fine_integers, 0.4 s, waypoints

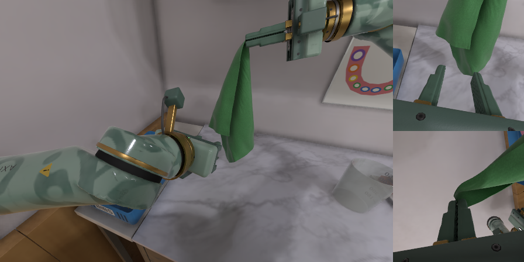R 511 -301 424, 62 76 -22, -26 -6 -96, 2. L 464 -175 219, 52 -74 -44, -82 -57 0, 39. Base. Head -25 32. Camera 228 -38 423, 77 -36 -53, -42 -91 0
51135,-30126,42409,-16457,7418,-3730,172,46424,-17509,21899,20524,-10713,12873,3886,0,0,0,-4368,5584

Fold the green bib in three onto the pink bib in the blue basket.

51301,-30285,42491,-14902,9407,-3136,321,46415,-17506,21907,20523,-10713,12876,3886,0,5,1,-4366,5584
